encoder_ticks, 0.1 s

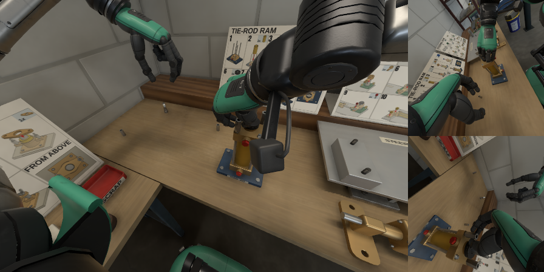R joints 123 28 -90 122 78 -62 10, 410 75 1046, 50 -14 -85, 14 99 -8, 14, tips 15 32 124, 24 61 124, 7 62 125, -10 41 59, -22 41 53. L joints 132 77 -93 101 127 -87 -38, 437 289 1123, 1 -1 -100, -35 94 -1, 40, tips 15 -20 125, 23 -74 125, 6 -75 126, -10 -41 66, -22 -39 60. Torso joints 206. Base. Head 24 36. Camera 154 35 1256, 63 33 -71, 40 -91 -7
3451,2362,1024,3441,2931,1340,2164,14,15,32,124,24,61,124,7,62,125,-10,41,59,-22,41,53,3549,2928,985,3200,3498,1062,1616,40,15,-20,125,23,-74,125,6,-75,126,-10,-41,66,-22,-39,60,206,0,0,2048,2322,2458

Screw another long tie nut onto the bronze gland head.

3387,2427,1057,3423,3060,1429,1846,8,15,35,125,24,59,125,6,57,125,-10,40,66,-21,39,60,3549,2928,985,3199,3498,1061,1616,40,15,-19,125,23,-74,126,6,-75,126,-10,-41,66,-22,-39,59,206,0,0,2048,2322,2458
